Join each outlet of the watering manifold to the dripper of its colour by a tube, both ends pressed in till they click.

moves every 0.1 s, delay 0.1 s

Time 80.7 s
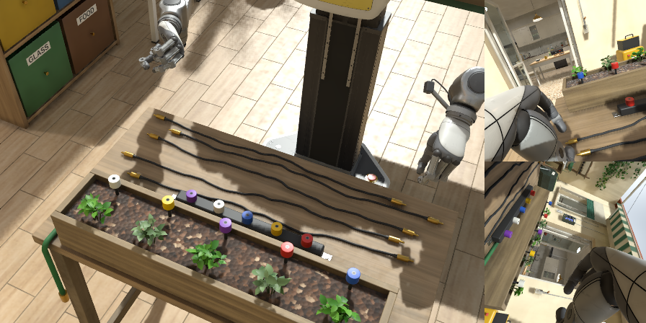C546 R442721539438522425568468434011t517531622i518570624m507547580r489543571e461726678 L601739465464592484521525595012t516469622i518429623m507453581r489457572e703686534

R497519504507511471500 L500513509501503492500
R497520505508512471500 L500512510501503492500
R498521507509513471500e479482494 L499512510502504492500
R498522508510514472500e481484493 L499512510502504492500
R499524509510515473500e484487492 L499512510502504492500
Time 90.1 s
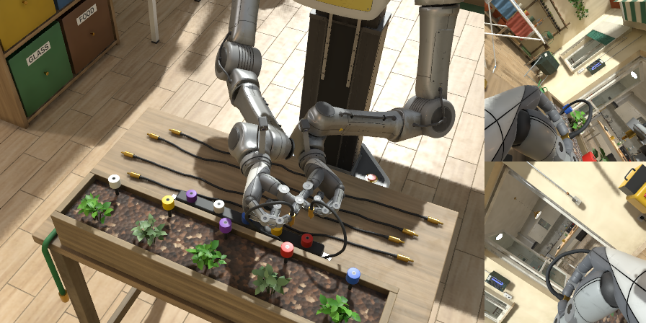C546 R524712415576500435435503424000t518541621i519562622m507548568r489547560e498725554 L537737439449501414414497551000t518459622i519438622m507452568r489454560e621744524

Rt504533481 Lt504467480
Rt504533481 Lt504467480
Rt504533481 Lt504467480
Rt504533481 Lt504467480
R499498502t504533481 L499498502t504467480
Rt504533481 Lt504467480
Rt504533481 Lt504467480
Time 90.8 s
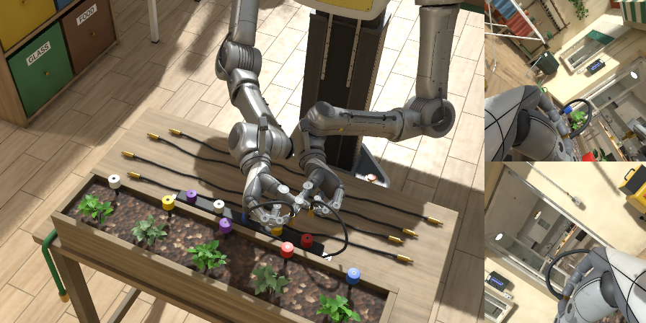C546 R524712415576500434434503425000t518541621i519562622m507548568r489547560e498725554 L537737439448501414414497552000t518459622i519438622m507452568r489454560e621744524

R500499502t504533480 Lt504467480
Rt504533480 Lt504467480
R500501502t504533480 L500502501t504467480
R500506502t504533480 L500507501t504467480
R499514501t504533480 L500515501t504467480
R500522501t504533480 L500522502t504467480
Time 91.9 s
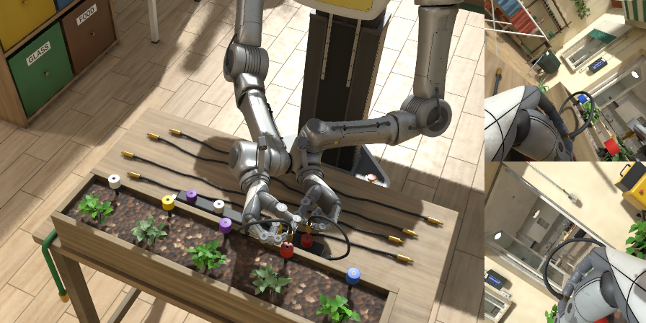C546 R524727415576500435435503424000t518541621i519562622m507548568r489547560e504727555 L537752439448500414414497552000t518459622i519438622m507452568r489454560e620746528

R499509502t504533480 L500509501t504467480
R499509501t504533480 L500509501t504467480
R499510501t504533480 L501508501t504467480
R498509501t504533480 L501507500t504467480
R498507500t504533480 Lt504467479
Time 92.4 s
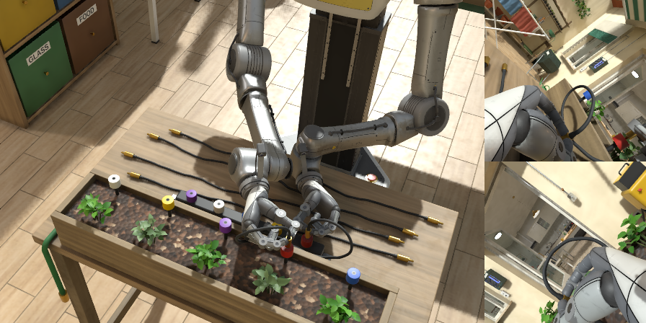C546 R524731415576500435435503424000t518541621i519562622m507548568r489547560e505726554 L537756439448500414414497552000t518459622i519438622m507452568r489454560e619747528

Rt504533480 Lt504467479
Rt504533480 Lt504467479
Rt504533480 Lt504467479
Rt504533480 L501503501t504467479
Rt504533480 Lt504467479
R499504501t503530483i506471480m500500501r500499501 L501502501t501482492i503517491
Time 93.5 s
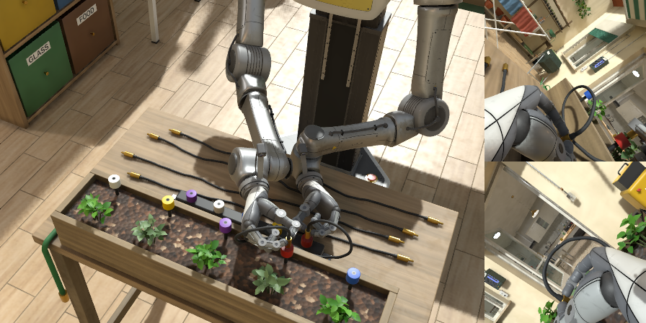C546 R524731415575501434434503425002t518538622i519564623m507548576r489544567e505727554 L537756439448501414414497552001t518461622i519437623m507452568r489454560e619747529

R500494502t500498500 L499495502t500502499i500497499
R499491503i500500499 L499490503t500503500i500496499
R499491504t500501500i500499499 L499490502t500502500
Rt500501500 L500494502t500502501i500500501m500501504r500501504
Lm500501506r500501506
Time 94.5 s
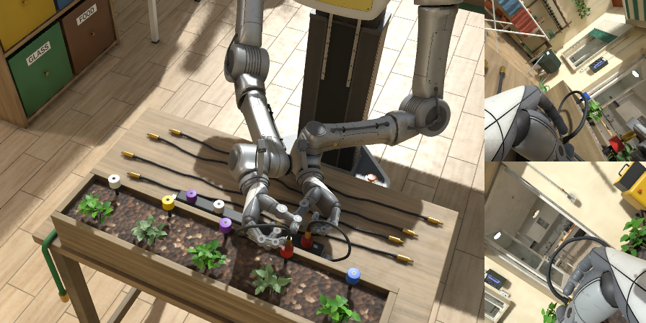C546 R524728416576501434434503425007t517534622i518567624m507547580r489543571e503728555 L537753439448501414414497552006t517465622i519433624m507453578r489456570e620747529

R500497501t501505500i501495500 Lt501495500i500505500
R500498501t501505500i500495500 Lt501495500i501505500
Rt501505500i500495500 L500499501t501495500i501505500
Rt501505500i500501500 Lt501495500i500499500
R500499502t501505498i501495497 Lt501494498i501506497r500500499
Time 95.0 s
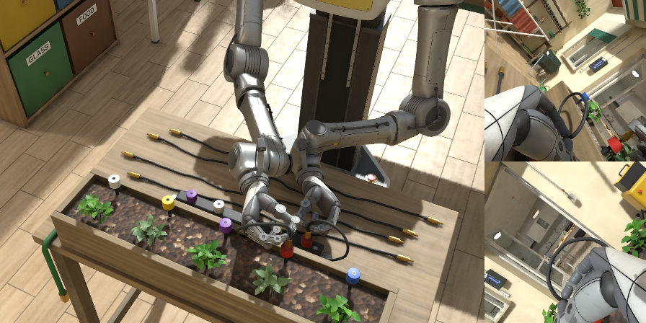C546 R524728416576500434434503425000t518541623i519561624m507547580r489543571e503727555 L537753439448501414414497552000t518458623i519439624m507453580r489457572e620747529

Rt502519491i504480489m500500498r500501498 L500500501i501507497m500500498r500500498
R499500502t504530482i507469478m500500496r500500497 L500500502
R499502502t505533479i508468475r500500497 L500501503m500500497r500499498
R498508502t505534479m500500497r500500497 L501506502
R496515500t505534478i508468474m500500497r500500497 L501512500
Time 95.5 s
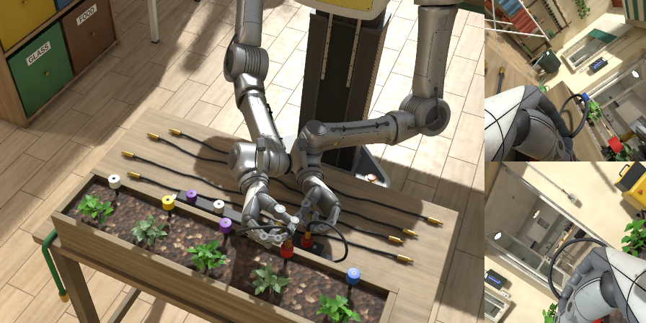C546 R524728416576500435435503424000t519544622i519559623m507547577r489543569e503727555 L537753440448501414414497552000t518457623i519439624m507453578r489457570e620747529

R494520499t505534478m500500497r500500497 L502516499t501494498e498499498
R493523498t505534478m500500497r500501497 L502517498t501493497i501507497r500500499
R494520498t505534477i508467473m500500497r500501497 L502514497t501492496i501508496m500500499
Rt505534477m500500497r500501497 Lt501491496
Rt505534477m500500497r500501497 Lt501490496i501509496r500500499
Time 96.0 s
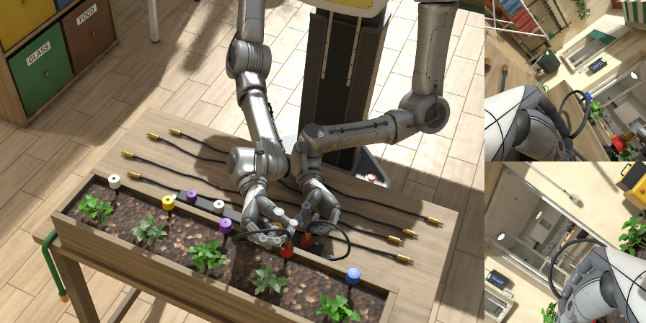C546 R523729416576499435435501424000t519544622i519560623m507547572r489544564e504725553 L537755440448499415415497552000t518458623i520440624m507453577r489456568e619746528

R494519499t505534477m500501497 Lt501489496i501510495m500500499
Rt505534477r500501498 Lt501488496i502511495
Rt505534477m500501499r500501499 Lt501488495i502511494r500500499
R494518499t505534477 Lt501487495i502512494m500500499
R497508500t505534477r500501500 L500505499t502486494i503513493
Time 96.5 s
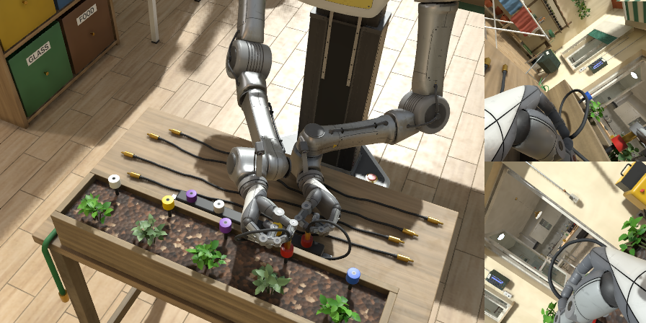C546 R523730416576499435435501424000t519544622i519560623m507548568r489546560e504725553 L537755440448499415415497552000t518458623i519440624m507453575r489456567e619746528

R499498502t505534477 L499497500t502485494i503514493
R500495502t505534477 L499495500t502485493i503514492r500500499
R500495502t505534477 Lt502484493i501515492m500500499
R499500503t505534477 L500499501t502483492
R498506502t505534478 L501503501t502483492i498514492
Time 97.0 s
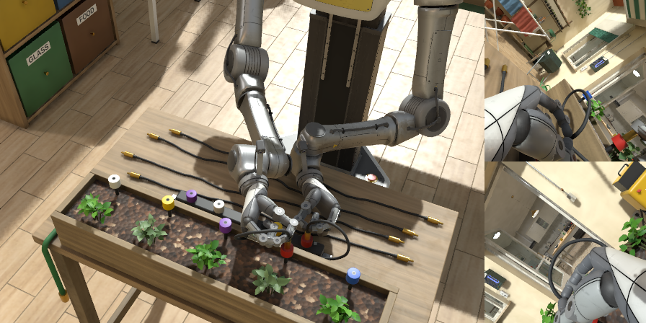C546 R523729416575501434434503425000t519544622i519560623m507548568r489547560e503728555 L537754439448501414414496552000t518457623i521442624m507453574r489456566e620747529

R498507501t505534478 L501507501t502481491i503516490
R497507501t505534478 Lt502481491i503517490m500500499
Rt505534477 Lt502480490i503518489r500499499
Rt505534477 Lt503479490
Rt505534477 Lt502478489i502519488
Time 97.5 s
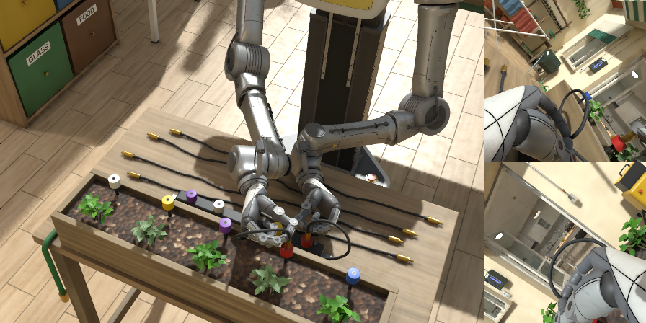C546 R523729416576500435435502424000t519544622i519560623m507548568r489547560e504727554 L537755439448500414414497552000t518457623i521442624m507453573r489455565e619747529

Rt505534477 Lt503477489
Rt505534477 Lt503477488i503520487m500500499r500500499
R498503501t504528482i507471479m500500501r500499501 L500503501t502482491i502516490m499500500r500501500
R499499502t501510493i503488492m499499506r500498505 L500499502t500495496i500504496m499500504r500501503
R496496506500501502500t498492499i499506499m499501508r500496508 L502497505501503499500t499509499i499492499m500500506r500501506
R491494511499503505500t498487500i498511500m500499510r500498508 L506495509500507499500t498512499i498488500m500500506r500501506
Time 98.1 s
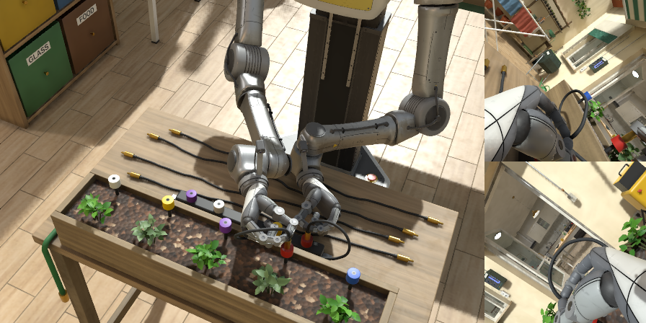C546 R523729416576501434434503425000t518543622i521560623m507547572r489545563e503727555 L537755439448501415415496552000t518458622i520441623m507453575r489456566e620747529

R484491520497505510500t498486501i496513501m500500506r500499506 L510494512499514498500t498513500i497487501
R480490528495507515500t499492501i498507501m500499504 L513493513498520497500t499506500i498494501m500500502e553487490
R476491534495509520500t500498500e495524530 L516493512498526496500t500501500i499499500
R474493539497510523500i500499500e485523534 L517493511498530495500
R474495543500509524500e473520537 L518493510498531494500i500501500
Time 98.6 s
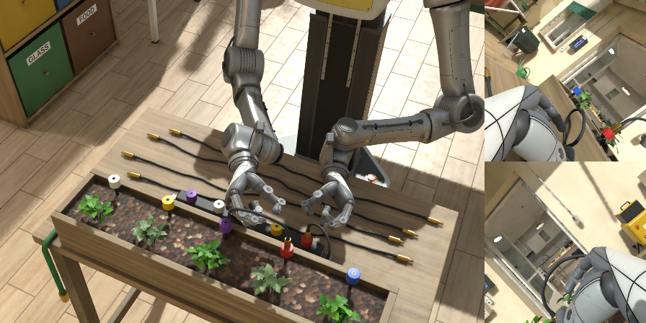C546 R513726428565515425428481433013t516530622i518572624m507547580r489543571e502737566 L542752446424503436436501576013t516470622i518429624m507453580r489457571e641742526

R474497546502507523500i500499500 L518493509498531493500
R474498548504506522500 L519492508497532492500
R476500549505505521500 L521491507497532491500
R477502549507504519500 L524490506497531489500
R478504548509503517500 L525489505496530488500
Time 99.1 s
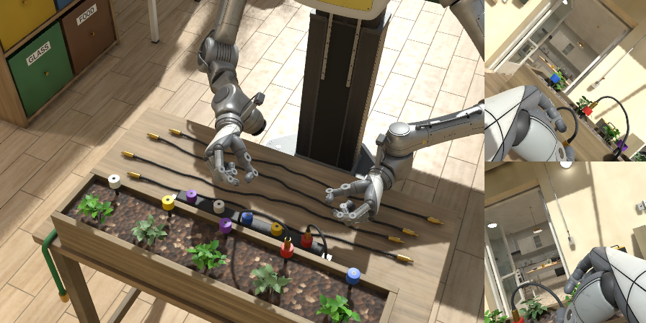C546 R499726451543542420432457441012t516531622i518571624m507547580r489543571e483745586 L551749452402513484486511598012t516469622i518429624m507453580r489457571e670720516

R478505548510503516500 L527489505495529486500
R478506548511503515500 L529490505495528484500
R478507548512502514500 L533490505495526482500
R478507548513502512500 L536490505494524480500e516481504
R478508548513502511500 L538490506493521478500
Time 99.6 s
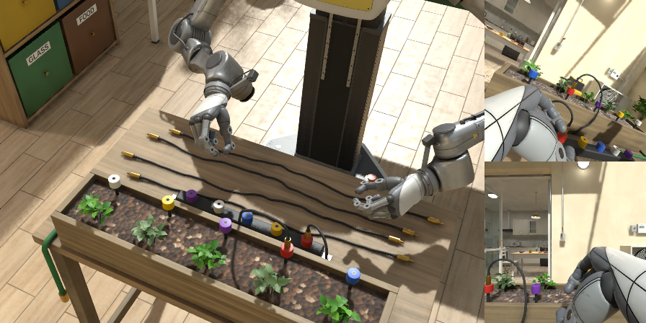C546 R486730479522568430442451435012t516531622i518571624m507547580r489543571e458740608 L569745457416544532541514590012t516469622i518429624m507453580r489457571e686702517

R479509548513502511500e468481529 L539490506492519477500
R479511548514502510500 L541492506492516475500
R478511547515502509500 L542494507491513473500
R479512547515501509500 L542496508491509472500
R479512547515501508500e476476528 L542499509490506471500
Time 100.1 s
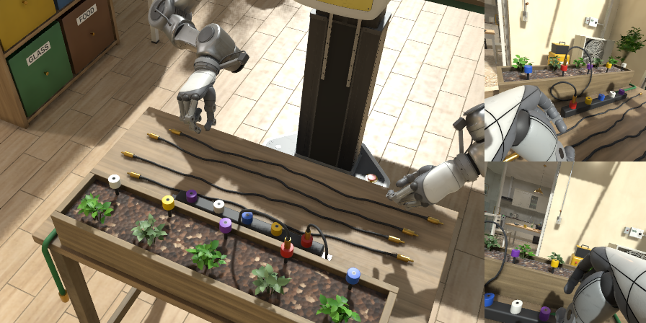C546 R476736501508583445447457427012t516531622i518571624m507547580r489543571e447733621 L589743460449576541565503576012t516469622i518429624m507453580r489457571e692681514

R479513547515501507500e477474528 L541503509489501471500
R479514546516501506500e479474528 L539506510488497472500
R480517546517500506500e481473527 L535510510487492474500
R480518545517500505500e483472526 L530513510486487477500e510509515
R481518541516499504500e484472524 L523515508485484483500
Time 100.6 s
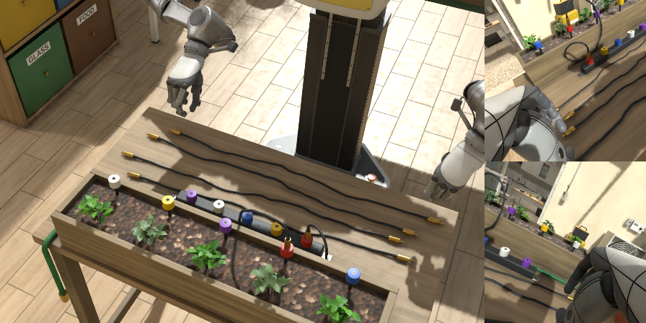C546 R465744526497595469450472418012t516531622i518571624m507547580r489543571e436720637 L611748464492597523558486580012t516469622i518429624m507453580r489457571e698661518

R483518536515498502500 L515516505485482489500
R486519529514497501500 L508515503487482495500
R489518520513497500500 L503512501489485499500
R492516511510496499500 L501510501492489501500
R496512504507496498500 L500507501494492501500
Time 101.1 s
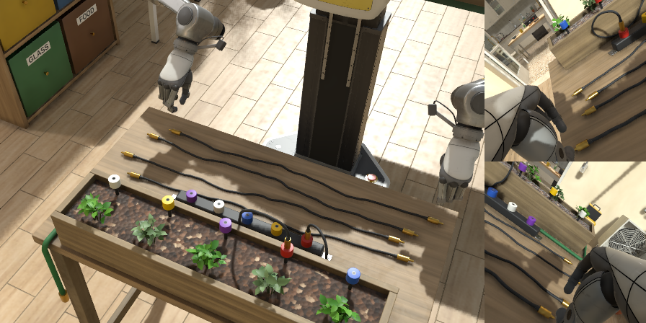C546 R457754542495600493455491411012t516531622i518571624m507547580r489543571e430708647 L617755465502600500531499595012t516469622i518429624m507453580r489457571e701676526

R498507501 L500504501497495501500
hold
hold
R500499500500500500500
hold
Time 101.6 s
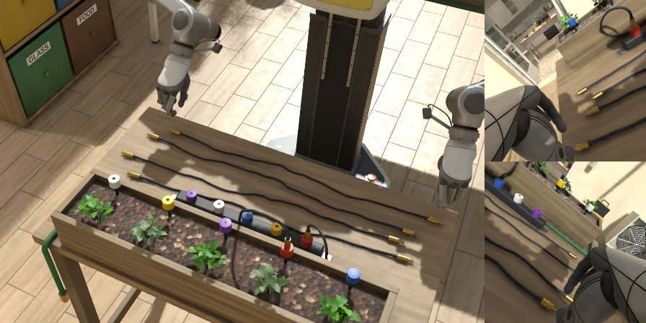C546 R456756542497600497457496410012t516531622i518571624m507547580r489543571e429706646 L617756465501600496526503597012t516469622i518429624m507453580r489457571e701682528

hold
hold
R501500501
hold
R501500501
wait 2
R500505497 L499507498499502500500
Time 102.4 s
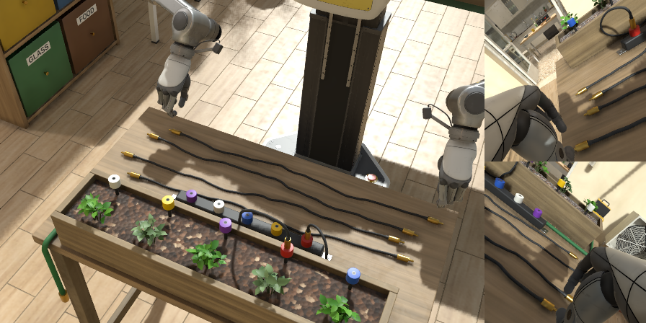C546 R457757542497600497457496410012t516531622i518571624m507547580r489543571e429706646 L617756465501600497526503597012t516469622i518429624m507453580r489457571e701682528

R500511494 L497514495499504500500
R500518491 L496519494500507500500
R500523490 L496519495500510500500
R499524492 L497518496500511500500
R500522495e506510495 L498517498500510500500
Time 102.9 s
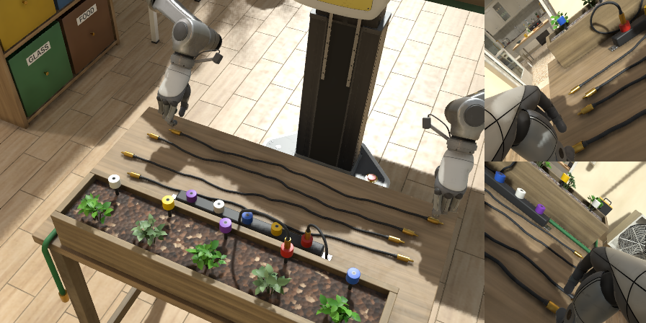C546 R456764538497600498457497410012t516531622i518571624m507547580r489543571e431712643 L616764462501600496535503594012t516469622i518429624m507453580r489457571e699687527

R500518498 L499517499
R500515499 L499517500
R500511500 L500513500
R500507501 L500509501
R500503501
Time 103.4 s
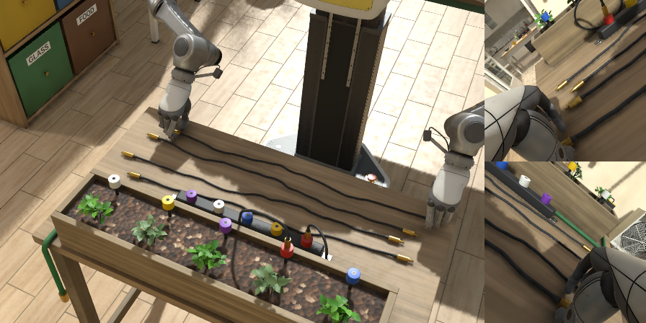C546 R456773536497600498457496410012t516531622i518571624m507547580r489543571e434716642 L615773461500600496543503590012t516469622i518429624m507453580r489457571e698692528

L500501501
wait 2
R500501501t500501500i500498500 L500500501t500499500i500502500
Rt501504500i501495500 L500501501t501496500i501505500
L500501501500501500500
Rt501504500i501495500 Lt501496500i501505500
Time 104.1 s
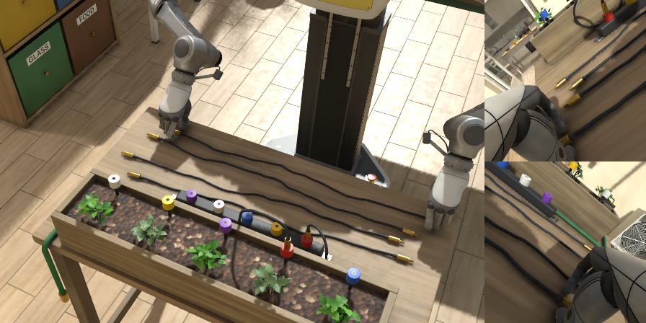C546 R456774536497600497457496410010t517532622i518569623m507547580r489543571e435716642 L615774461500600496543504590010t517468622i518431624m507453580r489457571e697694528

Rt501504500i500496500 Lt500496500i500505500
R500501501t501504501i500496501 Lt501496500
Rt501504501i500496501 Lt500496500i500504500
Rt500499500i500496500 Lt500501500i500500501
R500502502t500507498i501493497m500500499 Lt501488495i503513493m500500498r500500499
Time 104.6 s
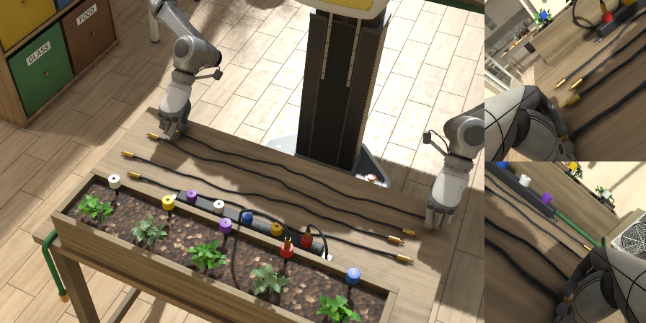C546 R456774536497600497457496410002t517537623i519564624m507547580r489543571e435717642 L615774461500600496544504590002t518462622i519436624m507453580r489457571e697694528

Rt502521491i504481488m500500497r500501497 Lt503474488i506524484m500500496r500500497
Rt504533482i507472479m500500496r500500497 Lt504466481i507531476
Rt504534481i507470477r500500497 Lt504467482i506529478m500500497r500500497
R500499501500499499500t504533481i507469477m500500497r500500497 L499498501500499500500t504467482i507529479m500500497r500500497
R502494502499496497500t504533482m500500497r500500497 L497492502500497501500t504468483m500500497r500500497
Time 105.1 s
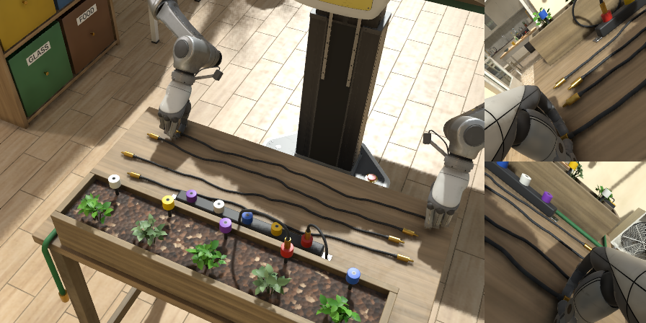C546 R456774536497600497457496410000t518540621i519562622m507547576r489543568e435717642 L615774461500600496544503590000t518460621i519439622m507453576r489457568e697694528

R504487503497493495500t504533482m500500497r500500497 L494484503501494502500t504468483m500500497r500499497e500493495
R505481505493488490500t504533482m500500497r500501497 L489473502503489504500t504468482m500500497r500499497e498491491
R506477506491484486500t504532482m500500497r500501497 L484466501505485506500t504468482m500500497r500499497
R506474506489481482500t504532481m500500497r500501497 L477461498506483509500t504468482m500500497r500499497
R506473505487480480500t504532481m500500497r500501498 L471459496507484511500t504468482m500499497
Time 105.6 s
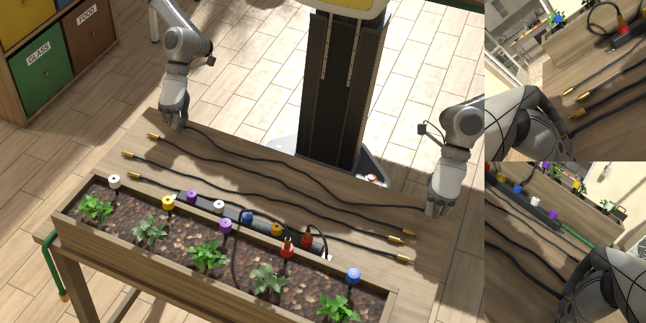C546 R459768537511599490472494404000t518541621i519562622m507547572r489544563e430706649 L610765461494600500530502595000t518460621i519438622m507453571r489456563e697691526

R506473503485481478500t504532482m500501498r500501498 L467460493506486512500t504468482i507530479r500499498
R507473501484483476500t504532482m500501498r500502499 L464462492505489512500t504468482r500498499
R506473498483486474500t504532482m500501499 L463465491505492513500t504468482
R504473495483489473500t504532482m500501499e483459470 L462466490504494513500t504468482e481507480
R504473492484494472500t504532482e490482473 L461469489503495514500t504468482e479508480
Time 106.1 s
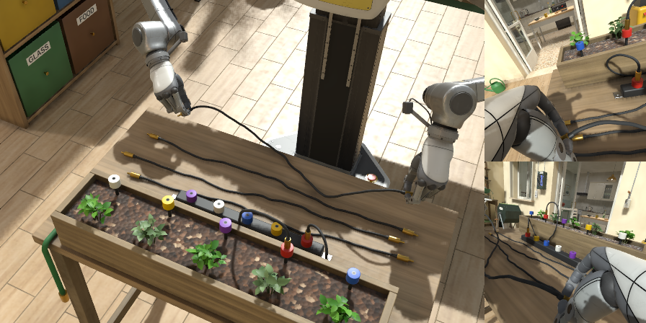C546 R465754537552582476497474403000t518541621i519562622m507548568r489547560e421682650 L592745458473596507507495600000t518460621i519438622m507452568r489453560e690694517

R507474489485498471500t504532482e497507481 L460471490503496514500t504468482
R509477485486504471500t504532482e503526489 L459472490502498514500t504468482
R510479481487509471500t504532482 L458472489501499515500t504468482
R510482477489514473500t504532482 L457475488501500515500t504468482
R509484474492518474500t504532482 L457477488501500515500t504468482
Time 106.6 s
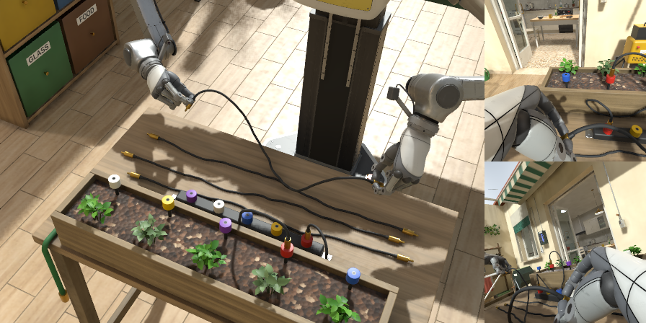C546 R469739530582539459478454414000t518541621i519562622m507549568r489547560e420686643 L570730452449586509503491600000t518460621i519438622m507452568r489453560e678699507

R509487472494521476500t504532482e525557506 L456479488501501516500t504468482
R509490471496523477500t504532482e532562505 L455480487500502517500t504468482
R509493469497525479500t504532482e536562499 L455482487500502517500t504468482
R508495468498526480500t504532482e534555487 L454483487500502517500t504468482
R508496466499527481500t504532482e530546473 L454486487499503517500t504468482
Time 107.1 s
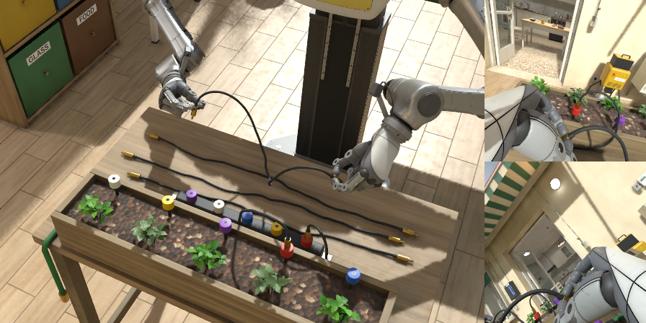C546 R472732513569500428432465435000t518541621i519562622m507549568r489547560e433714644 L545718445428568513508490599000t518460621i519438622m507452568r489453560e661708501

R507499464501528482500t504532482 L453488486499503518500t504468482
R507500463502528483500t504532482 L452490486499503518500t504468482
R506502461503528485500t504532482 L452492487499503519500t504468482
R504504460503529487500t504532482 L452493487500502520500t504468482
R503505459504530489500t504532482 L452496487500502520500t504468482
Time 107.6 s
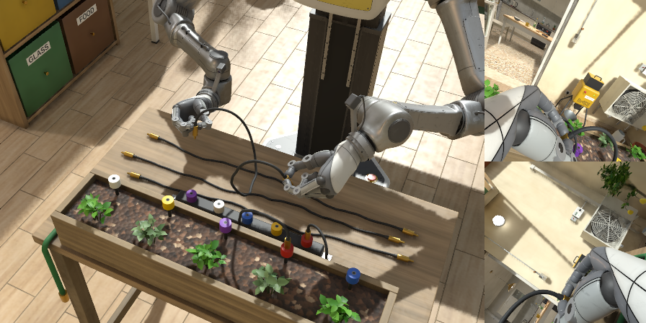C546 R473731494524485404403491477000t518541621i519562622m507549568r489547560e451736626 L519711438411543518517495598000t518460621i519438622m507452568r489453560e640718498

R501506462506528491500t504532482 L455499489500501520500t504468482
R500506466507525494500t504532482 L459502491501500519500t504468482
R499506474507521496500t504532482 L466505495503499516500t504468482
R499505481507517498500t504532482 L473506498503499513500t504468481
R499504488506512499500t504532482 L482507500503498509500t504468481
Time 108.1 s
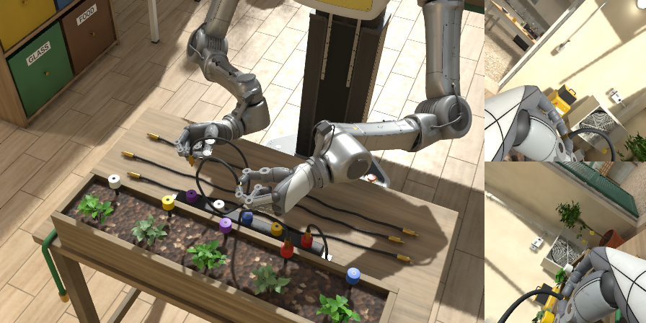C546 R471735475477494403403505523000t518541621i519562622m507549568r489547560e477747598 L496710432403511521521498598000t518459621i519438622m507452568r489453560e617725501

R500502492505508500500t504532482 L488506501503498506500t504467482i507531478
R500501497t504532482 L494504502502498503500t504467482
Rt504532482 Lt504467482
Rt504532482 Lt504467481
Rt504532482 Lt504468481
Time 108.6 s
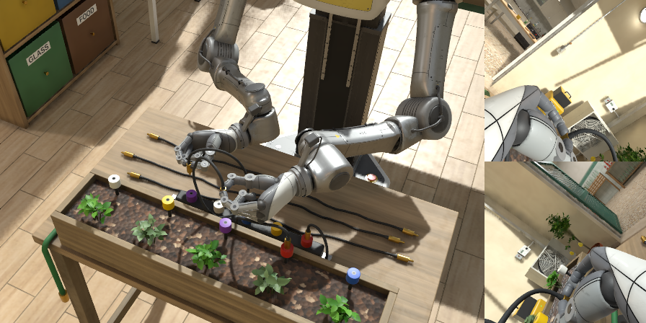C546 R470737471465501406407503535000t518541621i519562622m507549568r489547560e483747590 L490712432402501519519497598000t518459621i519438622m507452568r489453560e610729505

Rt504532482i507469478 Lt504468481i507531477
Rt504532482 Lt504468481
R500501501t504532482 L500501501t504468481
R500506501t504532482e499499497 L501506501t504468481
R500513501t504532482e500499498 L501514501t504468481
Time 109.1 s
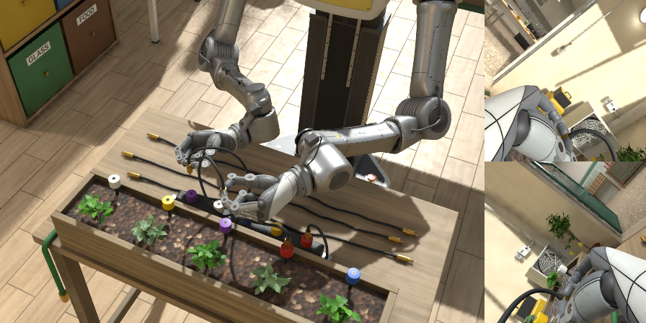C546 R470738471465501406407503535000t518541621i519562622m507549568r489547560e483747590 L490712432402501519519497598000t518459621i519438622m507452568r489453560e609729505

R500520501t504532482e502500499 L501522501t504468481
R500524501t503532482 L500525501t504468481
R500524501t503532482 L500525501t504468481
R500520501t503532482 L500522501t504468481
R500514501t503532482 L501516501t504467481
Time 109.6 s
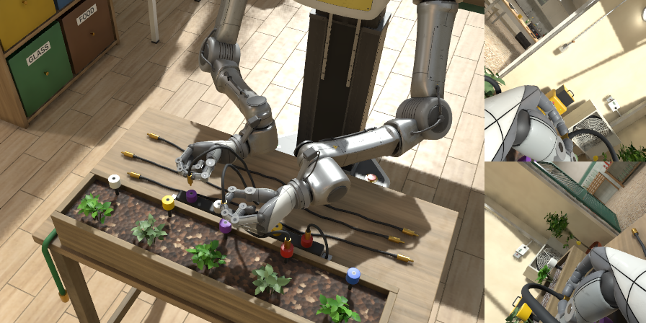C546 R470748471465501406407503535000t518541621i519562622m507549568r489547560e485747591 L490723432402501519519497598000t518459621i519438622m507452568r489453560e610730505

R500510501t503532482 L501511502t504467481
R500509501t503532482 L501510501t504467481
R500509501t503532482 L500510501t504467481i507532477
R500509500t503532482 L500510500t504467481
R499508500t503532482 L501509499t504467480
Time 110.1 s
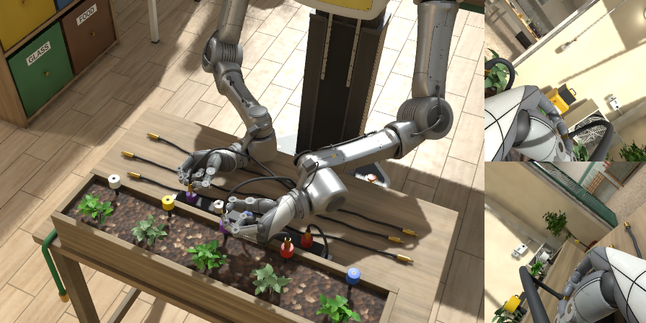C546 R469755471465500406406503535000t518541621i519562622m507549568r489547560e486748591 L491730431402501519519497598000t518459622i519438622m507452568r489453560e611729505

Rt503532482 L500508499t504467480
Rt503532482 Lt504467480
Rt503532482 Lt504467480
Rt503532482 Lt504467480
Rt503532482 Lt504467480
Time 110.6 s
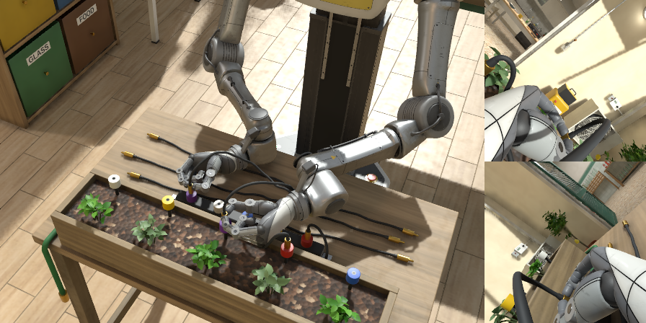C546 R469756471465500406406503535000t518541621i519562622m507549568r489547560e487748591 L491732431402501519519497598000t518459622i519438622m507452568r489453560e610728504

Rt503532482 Lt504467480
Rt503527486i506474483 Lt504467481
R500501501t501511496i502489495 L500502501t503474486i505525484m500500502r500501502
R501499501t500499500i500500501 L500499502t501490495i502510495m500501506r500501505
Ri500501500 L500498502t499504500i499497501m500499508r500504508
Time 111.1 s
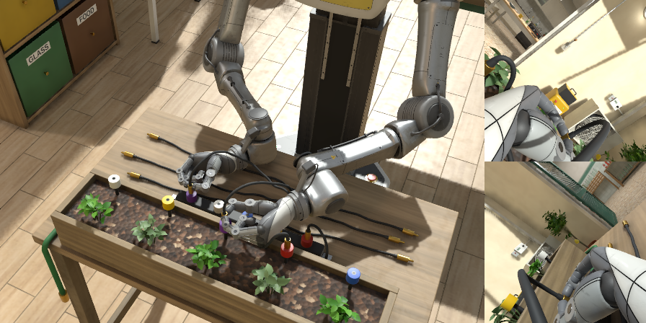C546 R469756471465501406406503535000t518540621i519562623m507549568r489547560e487748591 L491732431402501519519497598000t518459622i519438622m507452569r489453561e610729505

R501498501 Lt499506501i499494502m500501509r500502507
Rt500500499i500500499 L500498502t499506501i498494502m499500506r500501507
R500497501t500499499i500501499 L500497502t499505501i499496501r500500506
R500494502t500498500 L501492502t500501500i500499500r500500505
R501491503e496498498 L502489502m500500501
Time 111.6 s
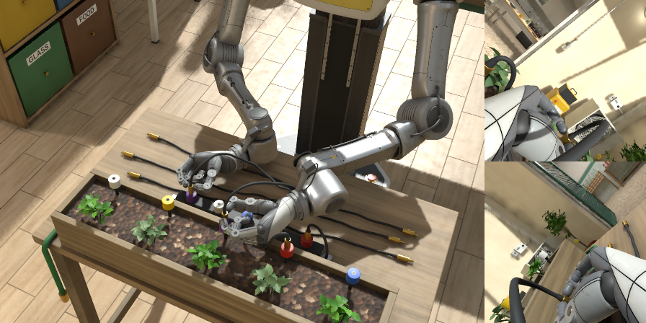C546 R470756471465501406406503535003t518538621i519565623m507549568r489547560e487748591 L491731431402501519519497598008t517467622i518432624m506453579r489456572e611729505

R502493503 L502491502
R501496501t500499501i500501501m500499505r500498504 Lr501500500
Rt500498501m500498508r500497507 Lr500500498
Ri499502501m500498508r500497507 Lr500500497
Rm500500506r500499506
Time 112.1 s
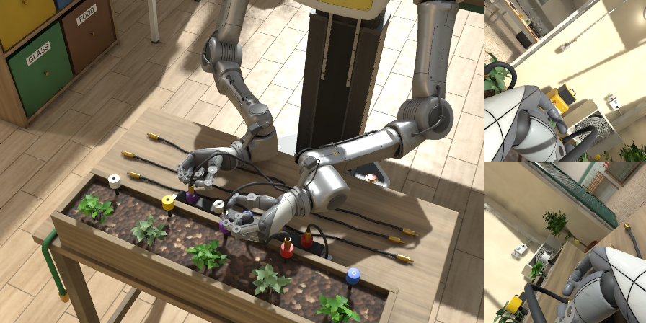C546 R470753471465501406406503535004t517536622i519566623m507547572r489545564e486748591 L491728431402501519519497598008t517466622i519432624m507453580r489456574e611730506

R500498501t500503500i500498500m500500505r500500505 L500498502t500497500i500504500
R500497501t501504500i501496500r500500503 L500496502t501495500i500506500
R500497501t501504500i501495500 Lt501495500
Rt500504500i500496500 Lt501495500i501506500
Rt501504500i500495500 Lt501495500i501506499
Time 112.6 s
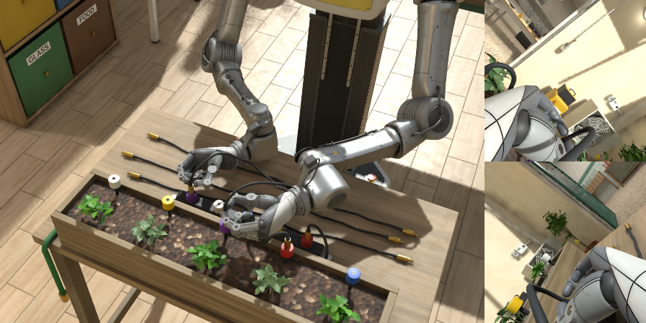C546 R470753471465501406406503535000t518539622i519564624m507547580r489543571e486748591 L491728432402501519519497598002t518462622i519436624m507453580r489456572e611730506

Rt501504500i500495500 Lt501495500i501506499
Rt501504500i500499500 Lt501495498i501506497
Rt501511495i502489494m500500499r500500499 Lt502480491i504520488m500500497r500500497
R500500501t502519491i504481489m500500497r500500497 L500500501t504468482i507531477
R501501502t501514494i503485492m500500496 L501500501t505464478i508534472m500500496r500500497
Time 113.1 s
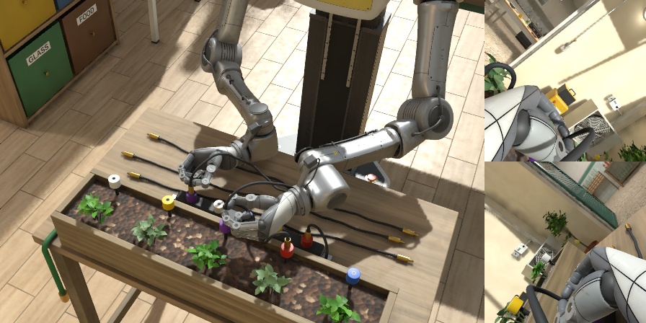C546 R470753471465501406406503535000t518543622i519561624m507547580r489543571e486748591 L491728432402501519519497598000t518458622i519440624m507453579r489456571e611730506

R501504502t501510496i502490495r500500497 L502504501t505465478m500500497r500500497
R499509502t501510496m500501498r500501497 L502511499t505466478m500500497r500500497
R498514501t501511496i502489495 L501517498t505466479m500500497r500500497
R497517500t501512495i502488494 L500521497t505466479m500500497r500499497
R497517500t501513495i502488494m500500499 L499523496t505466479m500500497r500499497
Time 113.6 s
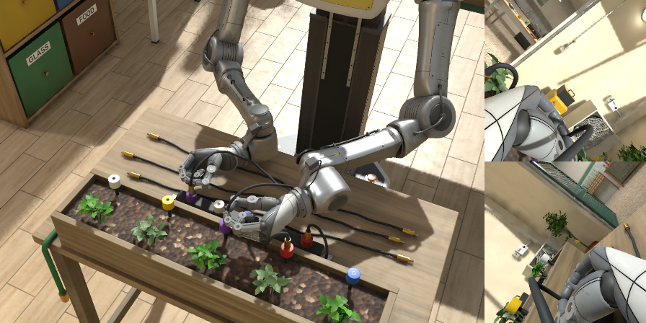C546 R470754472465500406406503535000t518542622i519560624m507547575r489544566e486747591 L492729431402500519519498598000t519456621i519440623m507453574r489456566e612728504

R496516500t501514494i502487493 Lt505466479m500500497r500499497
Rt502515494i503486493 Lt505466479m500500497r500499497
Rt502516493i503485492 Lt505466479m500499497
Rt502516492i502484491 Lt505466479r500499498
Rt502517492m500500499r500500499 Lt505466479r500499499
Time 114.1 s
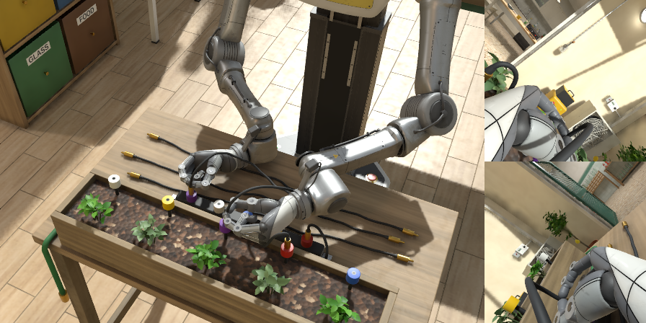C546 R470755472465499406406503535000t518543623i524558624m507547574r489545566e487747591 L492729431402500519519499598000t519456621i520439623m507452569r489455561e611727503

Rt502518491i501483490 Lt505466479
R498512500t502519491 L500520498t505466479
R499506500t502520491i504481489 L498513501t505466479
R500500500t502520490i503481488 L496504504t505466479
R500498500t502521489i503480487m500500499r500500499 L496502504t505467479
